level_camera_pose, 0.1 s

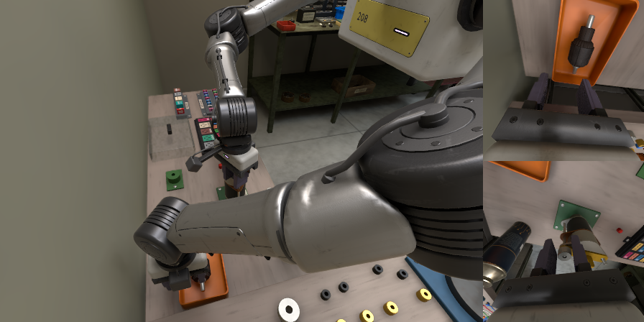R -4 427 392, 0 100 0, -68 0 73, 28. L -100 489 183, 0 100 0, 97 0 23, 50. Base. Camera 591, 2 69 73, 100 -3 0
R499607348500600500432500573028 L475622296500600500597500523050 B500500500

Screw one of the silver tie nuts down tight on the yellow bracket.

R500607347500600500411500546036
